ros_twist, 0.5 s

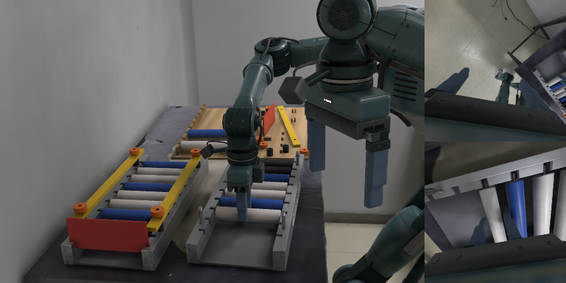R 461 40 47, 0 -1 -100, -25 -97 1, 36. L 355 459 310, -1 0 -100, 35 -93 0, 110. Base. Camera 514 1055 590, 1 -94 -35, -100 1 -6

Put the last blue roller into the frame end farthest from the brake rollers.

right_twist: {linear: {x: 0.018, y: -0.114, z: 0.120}, angular: {x: 0.00, y: 0.00, z: 0.00}}
right_gripper: {position: 0.043}
left_twist: {linear: {x: 0.000, y: 0.000, z: 0.000}, angular: {x: 0.00, y: 0.00, z: 0.00}}
left_gripper: {position: 0.110}
cmd_vel: {linear: {x: 0.000, y: 0.000}, angular: {z: 0.000}}
